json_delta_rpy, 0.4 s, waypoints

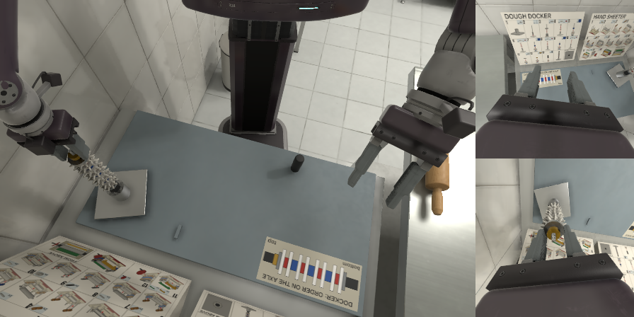R 454 -430 314, 0 1 -100, -11 99 1, 36. L 560 142 438, 63 -37 -68, -53 -85 -2, 53. Base. Camera 708 -70 849, -42 -1 -91, -3 100 1

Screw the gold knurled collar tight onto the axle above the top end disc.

{"right": {"position": {"x": -0.2, "y": 0.1, "z": 0.3}, "rotation": {"roll": -0.3, "pitch": 0.2, "yaw": 50.4}}, "left": {"position": {"x": 0.0, "y": -0.1, "z": 0.0}, "rotation": {"roll": -0.4, "pitch": 0.1, "yaw": 0.0}}, "base": {"forward": 0.1, "left": 0.0, "turn_left": 0.1}}
